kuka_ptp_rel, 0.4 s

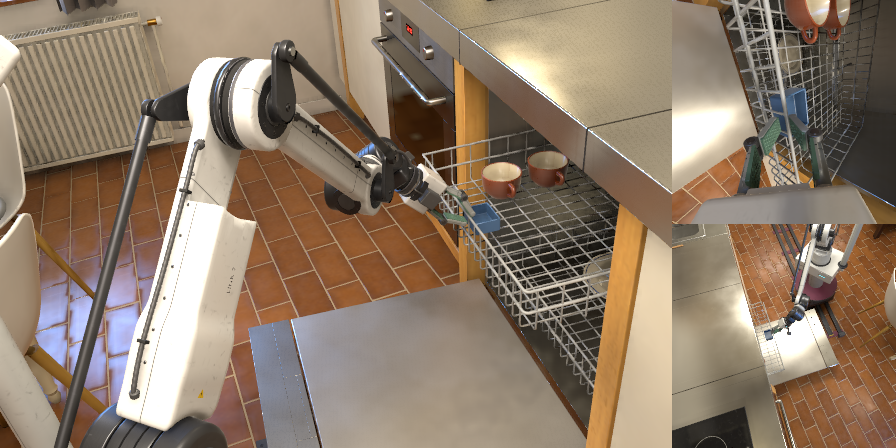R joints -15 46 136 -39 64 -28, 855 82 624, 57 -43 -70, 56 -43 71, 13. Torso joints 12. Base. Camera -145 -529 1418, 59 59 -56, 64 -76 -12

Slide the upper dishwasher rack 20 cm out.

PTP_REL {A1 -0.09, A2 -0.09, A3 0.20, A4 -0.28, A5 -0.18, A6 0.14}
GRIP(49.9)
SET_base({forward 0.0, left -0.1, turn_left 0.05})
